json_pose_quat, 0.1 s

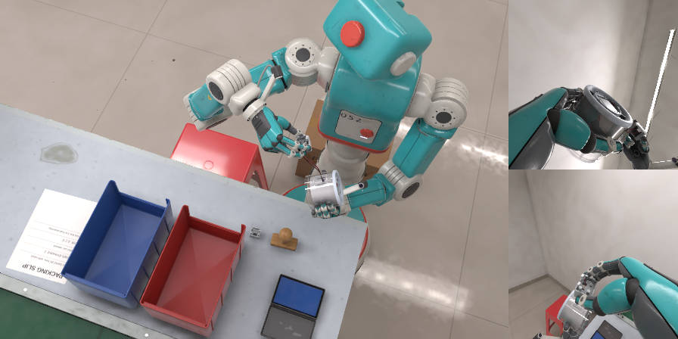R 303 -88 449, -13 87 -47, 92 28 26, 19, tips 8 15 83, 17 43 84, 4 44 84, -6 28 37, -14 27 34. L 321 -28 350, -11 -41 91, -92 -30 -24, 59, tips 10 4 82, 14 -66 82, 3 -64 84, -8 -65 81, -19 -69 67. Camera 759 -38 1228, -44 -13 -89, -33 94 3
{"right": {"position": [0.303, -0.088, 0.449], "rotation": [0.336, -0.456, -0.726, -0.390], "gripper": 0.019, "thumb": [0.008, 0.015, 0.083], "index": [0.017, 0.043, 0.084], "middle": [0.004, 0.044, 0.084], "ring": [-0.006, 0.028, 0.037], "little": [-0.014, 0.027, 0.034]}, "left": {"position": [0.321, -0.028, 0.350], "rotation": [0.556, 0.074, -0.204, 0.803], "gripper": 0.059, "thumb": [0.010, 0.004, 0.082], "index": [0.014, -0.066, 0.082], "middle": [0.003, -0.064, 0.084], "ring": [-0.008, -0.065, 0.081], "little": [-0.019, -0.069, 0.067]}}

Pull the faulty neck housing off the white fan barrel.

{"right": {"position": [0.302, -0.090, 0.452], "gripper": 0.004, "thumb": [0.011, 0.036, 0.076], "index": [0.015, 0.033, 0.081], "middle": [0.003, 0.032, 0.078], "ring": [-0.006, 0.028, 0.036]}, "left": {"gripper": 0.044, "thumb": [0.012, -0.038, 0.076], "index": [0.014, -0.046, 0.084], "middle": [0.004, -0.047, 0.082], "ring": [-0.008, -0.056, 0.081]}}
